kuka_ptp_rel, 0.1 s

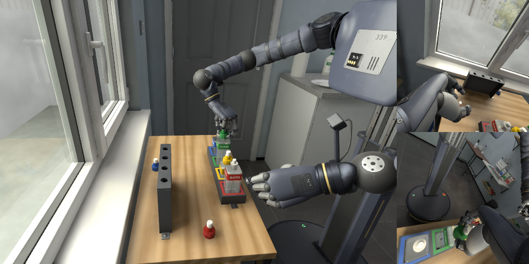R joints 55 43 -68 85 102 -87 -95, 459 -192 167, 1 -1 -100, -65 76 -1, 27, tips 14 23 124, 24 64 125, 6 66 125, -10 43 56, -22 42 51. L joints 47 66 -78 112 10 -15 125, 522 165 228, 16 -80 -57, -98 -19 0, 16, tips 15 -25 124, 15 -69 125, 6 -43 74, -10 -40 66, -22 -39 60. Torso joints 778. Camera 776 546 556, -25 -86 -44, -97 26 3

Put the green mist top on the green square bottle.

R: PTP_REL {A1 -2.21, A2 3.03, A3 1.29, A4 3.76, A5 -1.16, A6 6.89, A7 9.06}
R: GRIP(11.6)
R: SET_thumb({thumb_x -0.2, thumb_y 1.8, thumb_z -0.9})
R: SET_index({index_x 0.3, index_y -1.1, index_z -1.0})
R: SET_middle({middle_x -1.0, middle_y -2.5, middle_z -1.0})
L: PTP_REL {A1 -0.07, A2 -0.02, A3 0.04, A4 -0.03, A5 -0.05, A6 0.02, A7 0.01}
L: GRIP(15.2)
